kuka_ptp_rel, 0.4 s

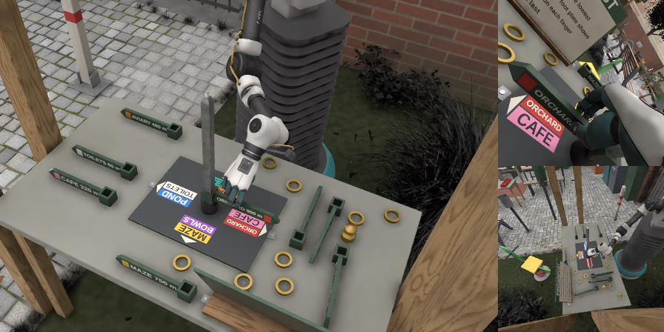R joints 25 29 65 -14 -65 49, 504 -587 85, -7 -23 -97, 57 -81 15, 6, tips 19 43 122, 24 64 124, 5 63 128, -10 40 66, -21 39 60. Torso joints 344. Base. Camera 1236 -1086 1187, -55 40 -73, 55 83 4

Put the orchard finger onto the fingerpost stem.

PTP_REL {A1 0.29, A2 -0.71, A3 -1.88, A4 -1.44, A5 1.27, A6 0.39}
GRIP(0.0)
